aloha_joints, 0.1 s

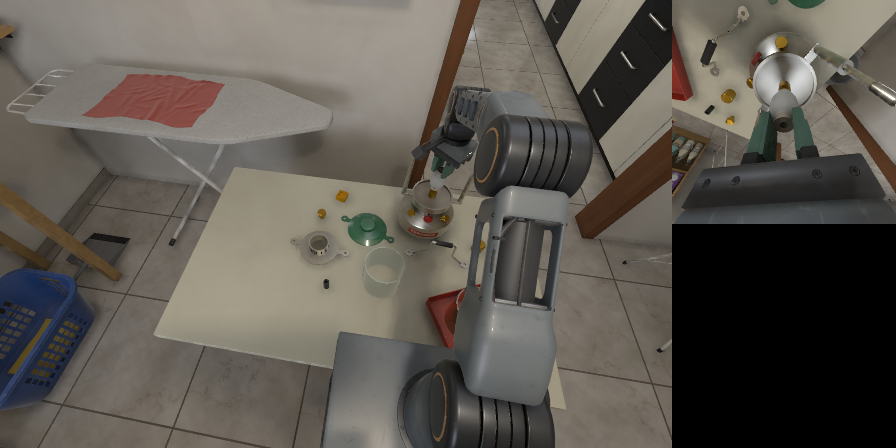R joints 1 46 74 0 60 -137, 620 -12 225, 0 0 -100, 70 72 0, 22. Torso joints 576. Base. Camera 11 177 812, 56 8 -83, 15 -99 0
[0.021, 0.811, 1.284, -0.001, 1.050, -2.392, 0.24, 0.576, 0.000, 0.000, 0.000]

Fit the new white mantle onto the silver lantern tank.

[0.020, 0.818, 1.287, -0.001, 1.039, -2.391, 0.21, 0.576, 0.000, 0.000, 0.000]
